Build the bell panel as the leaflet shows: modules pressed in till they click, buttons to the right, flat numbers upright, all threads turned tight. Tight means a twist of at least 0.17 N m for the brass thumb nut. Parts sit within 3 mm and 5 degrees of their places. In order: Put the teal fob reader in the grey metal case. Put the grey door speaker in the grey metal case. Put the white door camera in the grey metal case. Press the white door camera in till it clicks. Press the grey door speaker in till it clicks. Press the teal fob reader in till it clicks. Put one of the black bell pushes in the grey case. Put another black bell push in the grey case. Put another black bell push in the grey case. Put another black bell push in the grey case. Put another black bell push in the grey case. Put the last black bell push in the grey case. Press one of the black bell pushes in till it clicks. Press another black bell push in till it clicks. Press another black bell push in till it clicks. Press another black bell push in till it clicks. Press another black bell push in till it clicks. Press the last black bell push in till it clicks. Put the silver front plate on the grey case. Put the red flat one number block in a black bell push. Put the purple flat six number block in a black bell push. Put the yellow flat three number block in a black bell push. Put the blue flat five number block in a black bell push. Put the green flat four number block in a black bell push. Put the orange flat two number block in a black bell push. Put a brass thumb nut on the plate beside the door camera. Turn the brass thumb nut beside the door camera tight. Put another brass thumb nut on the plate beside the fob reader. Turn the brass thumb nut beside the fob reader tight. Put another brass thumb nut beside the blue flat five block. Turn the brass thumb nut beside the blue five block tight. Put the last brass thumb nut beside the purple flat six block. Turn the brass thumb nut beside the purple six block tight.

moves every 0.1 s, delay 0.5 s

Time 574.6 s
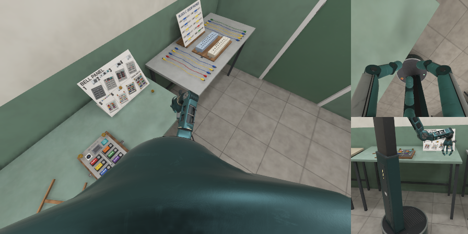C562 R506695360500600500580500441038t500472652i524514653m476514652e507639285 E493562

B543501513
B536501510
B528500508
B520500505
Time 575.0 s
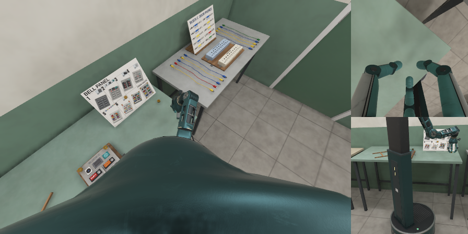C562 R506695360500600500580500441038t500472652i524514653m476514652e506639284 E493562

B512500504
hold
hold
hold
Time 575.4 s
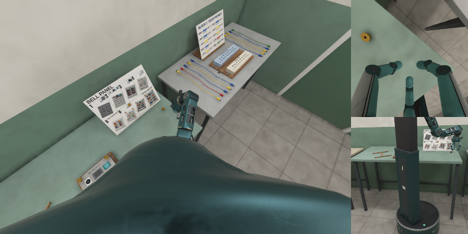C562 R506695360500600500580500441038t500472652i524514653m476514652e507639284 E493562

hold
hold
hold
hold
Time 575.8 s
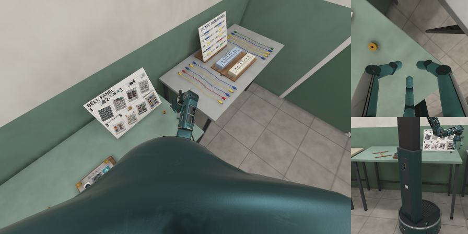C562 R506695360500600500580500441038t500472652i524514653m476514652e507639284 E493562

hold
hold
R493499503500499500500
R484499508500498500500
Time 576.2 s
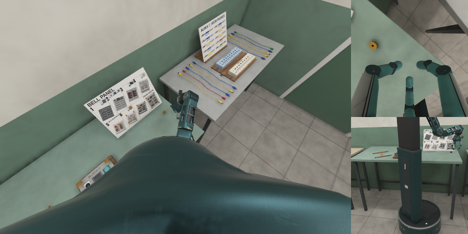C562 R506695360500600500580500441038t500472652i524514653m476514652e507639285 E493562

R472498515500495500500
R462498521500492500500
R455499524500489500500
R455503523500489500500
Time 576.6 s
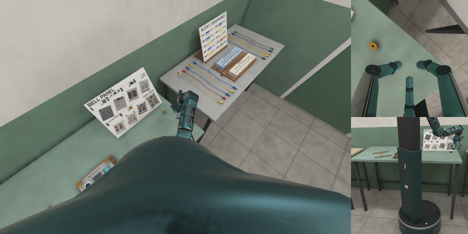C562 R506695360500600500580500441038t500472652i524514653m476514652e507639285 E493562

R464511518500490500500
R475517513501493501500
R487519506501496501500
R496515502
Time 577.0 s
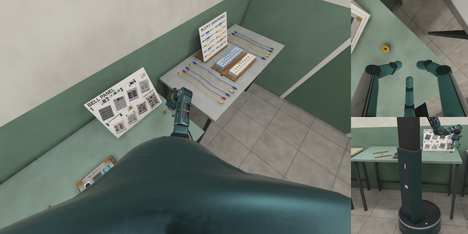C562 R495694366500600500584500446038t500472652i524514653m476514652e503636291 E493562

R500509500
hold
hold
hold
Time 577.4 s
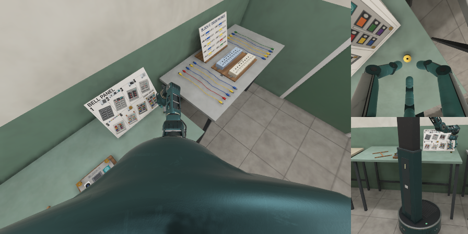C562 R480699373500600499591499458038t500472652i524514653m476514652e498628302 E493562

hold
R501507500500501500500
R502514499500502500500
R501518499500502500500
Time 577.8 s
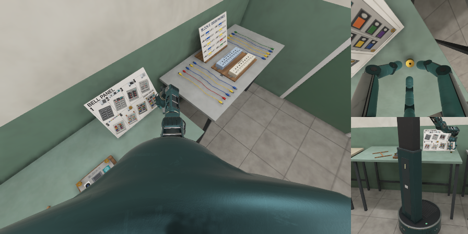C562 R479703374500600500591500460038t500472652i524514653m476514652e497627304 E493562

R500517500
R500514501
R500510500
R500505500
hold
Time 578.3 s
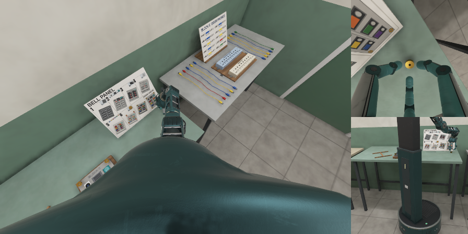C562 R479706374500600500591500458038t500472652i524514653m476514652e497626304 E493562

hold
R500500500
hold
hold
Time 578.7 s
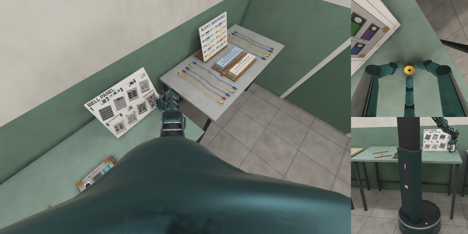C562 R480712374500600500591500458038t500472652i524514653m476514652e497622309 E493562

hold
Rt500504500i495497499m503498500
hold
Rt500504500i495497500m503498500
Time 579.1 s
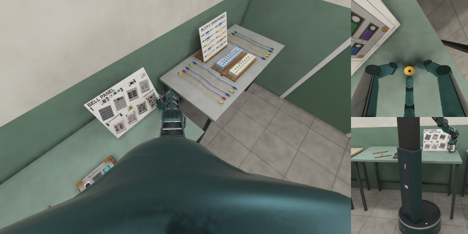C562 R479712374500600500591500458038t500472652i524514653m476514652e497621309 E493562

Rt500504500i496498500m503498500
Rt500504500i496498500m503498500
Rt500504500i496498500m503498500
Rt500504500i496498500m503498500
Rt500504500i499500500m504498500
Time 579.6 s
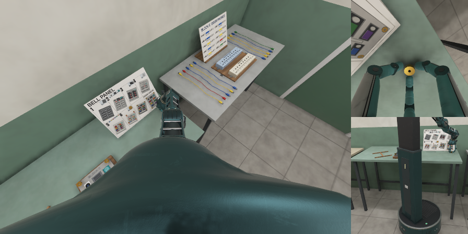C562 R480712374500600500591500458031t500476652i520511652m479512652e497621309 E493562

Rt500501500i498499499m501500500
Rt500512494i483490491m515491492
Rt500523487i471483479m528484481
Rt500527484i467481474m532482476
Rt500526484i467481473m531482476
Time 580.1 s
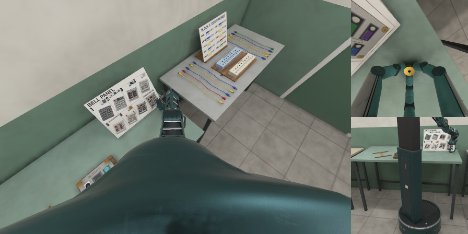C562 R480712374500600500591500458022t500481653i516509653m482510652e497621309 E493562

Rt500526484m531482476
Ri466480472
hold
Ri465480471m532482475
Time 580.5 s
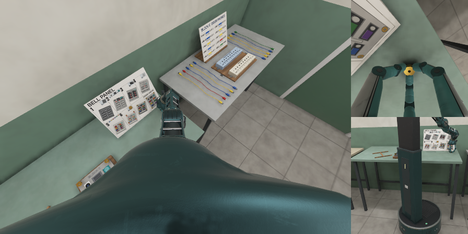C562 R480712374500600500591500458018t500483652i514508652m485509652e497621309 E493562

hold
Rt500527483i464479470m533482474
Ri464479469m533481473
Rt500528482i463479468m534481472
Rm534481472
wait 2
R500489501499500500500
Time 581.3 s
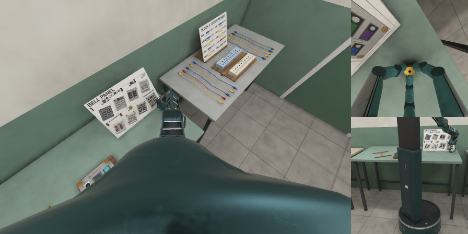C562 R480712374500600500591500458017t500484651i514508652m485509651e497621309 E493562

R500477501498498501500
R499465500499493500500
R497461496500485499500
R491468490502470498500
R485479486502457497500i463478467m534482472
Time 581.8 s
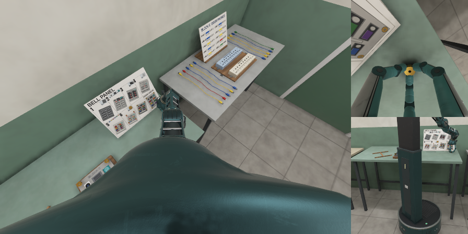C562 R480712374500600500591500458017t500484651i515508652m485509651e497621309 E493562

R482490484502450496500m534482472
R482495484501449496500m534482472
R482499485501449497500t500526484m533483474
R483501486502450497500t500518488i473485476m524486481
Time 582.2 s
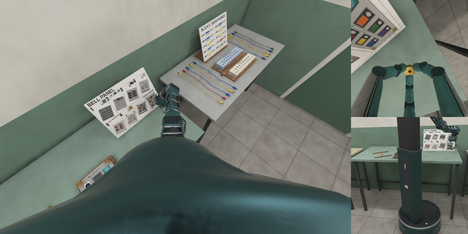C562 R479700374500600499594500467017t500484651i515508652m485509651e497626304 E493562

R483502488502451497500t500490506i507504505m491505507
R484504490503451497500t500493506i504502505m494504507
R484504494504451498500t500495505m495503506
R484504496505452498500t500501502i500500502m500500502
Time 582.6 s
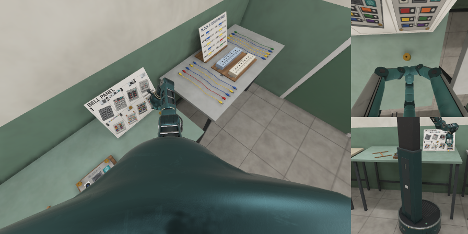C562 R473694368505600505595494532000t500493646i505503647m495503645e493624306 E493562

R488502498504464498500t500504501i497498501m503498501
R494501499t500505500m504498500
R499500500500496500500t500506500i496498500m504497500
R500500501500500500500t500505500i496498500m505497500
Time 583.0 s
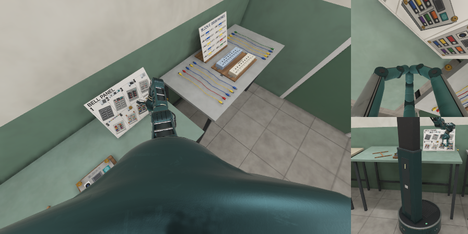C562 R466695363503599512551488585005t500488651i508505650m491505650e486621308 E493562

Rt500512493i484491490m515491490
Rt500511494i486492492m513493492
Rt500506497i493496496m506496496
Rt500505498m506497497
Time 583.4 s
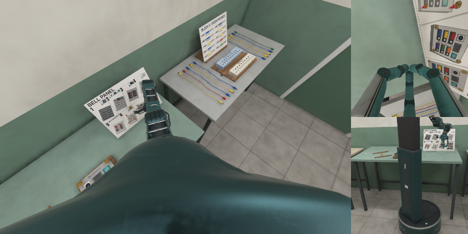C562 R461696362498598517503483598002t500490653i507504653m491505653e481620308 E493562

Ri494496497
Rm506497497
hold
Rt500505497
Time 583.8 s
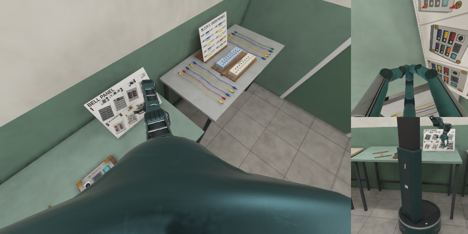C562 R461696362498598517503483598000t500493653i506503653m494504653e480620308 E493562

hold
hold
hold
hold
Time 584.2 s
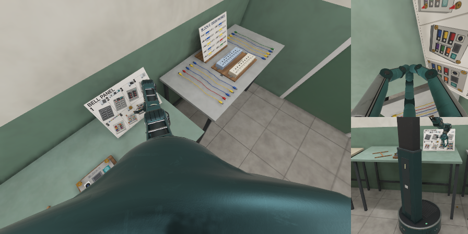C562 R461696362498598517503483598000t500492653i506504654m493504653e480620308 E493562

Rt500504498i494497497
hold
hold
hold
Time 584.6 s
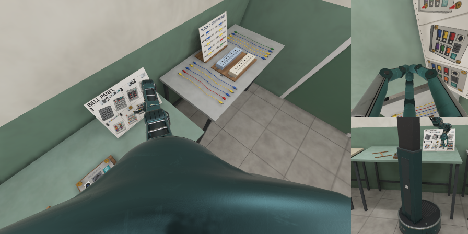C562 R461696362498598517503483598000t500492653i506504654m493504653e481620308 E493562

hold
R500492501496513501500t500503498i495497497m505497497
R500484501491527502500t500496499i503501498m498501498
R500479502490538503500t500485499i513508499m488507499
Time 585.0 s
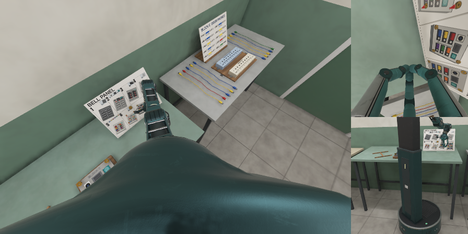C562 R461696362498598517503483598000t500492653i506504654m493504653e480620308 E493562

R500480501492543503500t500480500i518511500m483510500
R501480500493540502500
R501481499494532501500t500493500
R500488499496519501500i503502500
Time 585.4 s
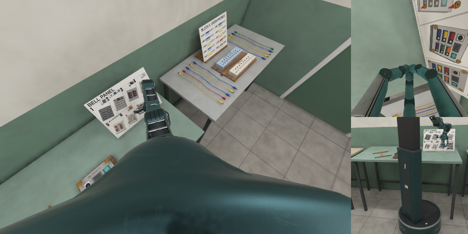C562 R461695362499599516510485598000t500492653i506504654m493504653e481619309 E493562

R500496499
hold
hold
Rt500501500i499499500m501500500
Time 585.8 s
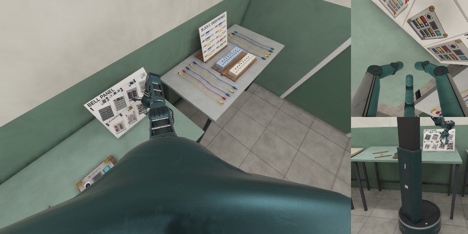C562 R461687362501600503561497579034t500473653i522512653m479512652e485618310 E493562

R500500500
hold
hold
R496499492501507500500
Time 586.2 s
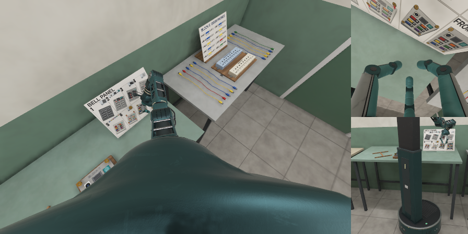C562 R461683362500600500574500567040t500472652i525514653m476514653e486619310 E493562

R492497481501514500500
R489494468502517501500
R487490459502517502500
R485488451502515501500
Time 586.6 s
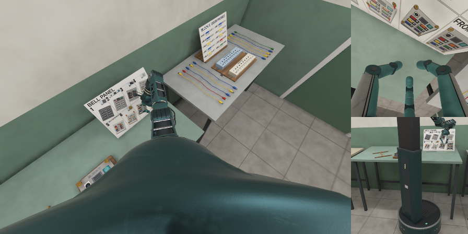C562 R461683362500600500574500568038t500473652i524514653m476514653e486619310 E493562

R484487447501513501500
R484486446499512500500
R484485446497512500500
R483484445497514499500
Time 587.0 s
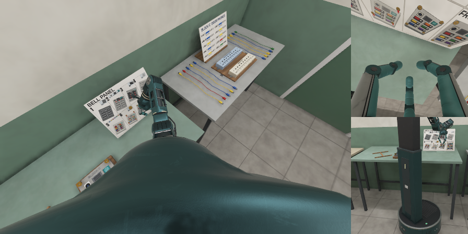C562 R458681353499600502585500553038t500473652i524514653m476514653e487629300 E493562

R483485445498516499500
R482485444498517499500
R482485445498517500500
R483486446499516500500
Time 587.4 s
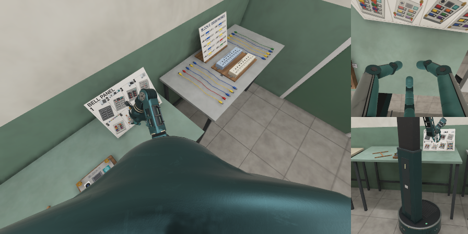C562 R451676332499600503593500536038t500473652i523514653m476514653e488641280 E493562

R484487450499514500500
R487489460499511501500
R491493472499507501500
R496497486
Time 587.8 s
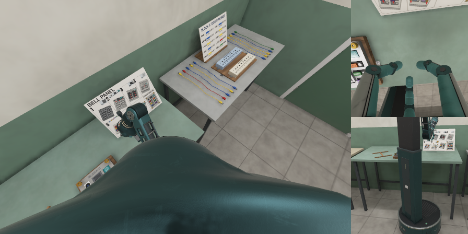C562 R444669309500600501599499513038t500473652i523514653m476514653e489646264 E493562

hold
R500500500
R500500500500500500500
hold
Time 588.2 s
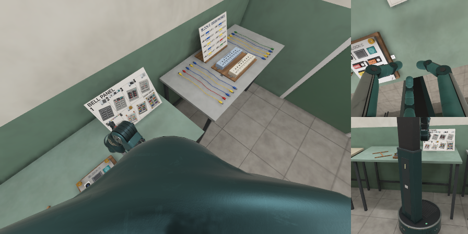C562 R438664290500600500600500495038t500473652i523514653m476514653e492648254 E493562

hold
hold
E507500
E526499
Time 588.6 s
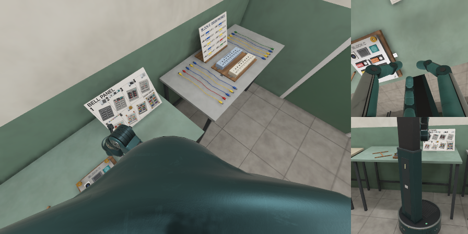C562 R437663288500600500600500494038t500473652i523514653m476514653e492648252 E493562

E555499
E589498
E619497
E642497
E656496
E660496
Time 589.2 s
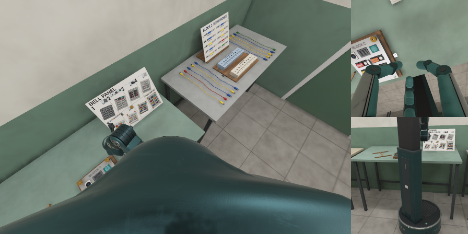C562 R439663289500600500600500491038t500473652i523514653m476514653e493648253 E495562

E653496
E635497
E609498
E575499
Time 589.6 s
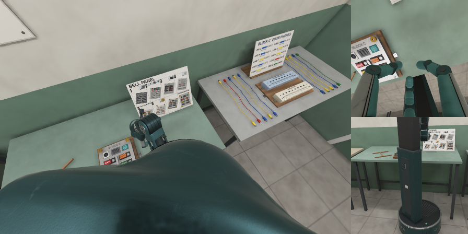C562 R467664310500600500587500450038t500473652i523514653m476514653e501648254 E520561

hold
hold
hold
hold
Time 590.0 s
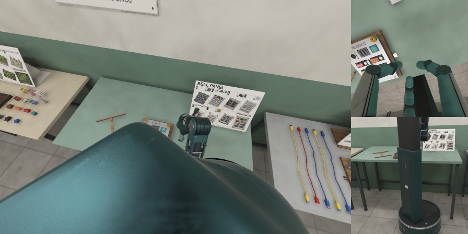C561 R519664314500600500539500408038t500473652i523514653m476514653e513648249 E557560

hold
hold
hold
R507501491500502500500
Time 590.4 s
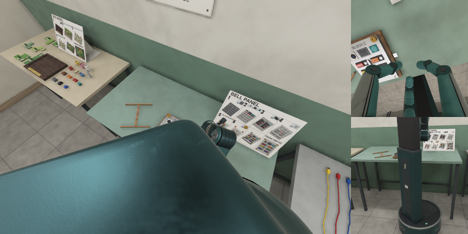C560 R539664306500600500515500401038t500473652i523514653m476514653e516648245 E571560

R514503480500504500500
R523506467500508500500
R530507458499511500500
R534508453499514500500
R534508452499516500500
R534509453499518499500
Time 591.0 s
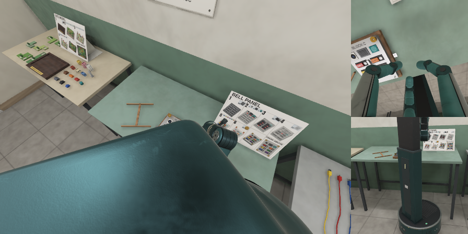C560 R540664305500600500513500401038t500473652i523514653m476514653e516648244 E572560

R534509453499519499500
R534509452499520499500
R533508451498521499500
R532508450499522499500
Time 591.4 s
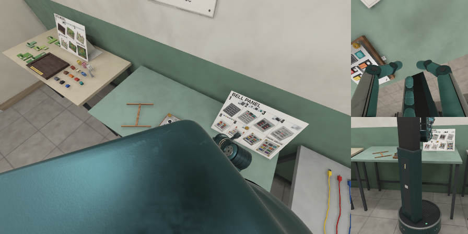C560 R552667289499600500498500400038t500473652i523514653m476514653e512649238 E572560

R530508448499522498500
R527509446499523498500
R524509445499523499500
R520510443499523500500
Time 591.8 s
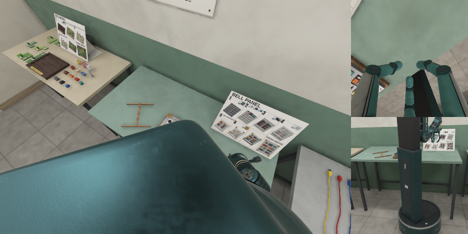C560 R566670269499600500472500404038t500473652i523514653m476514653e508649237 E572560

R516510441499523500500
R511510439499523500500
R508510439499522500500
R504510439499521500500
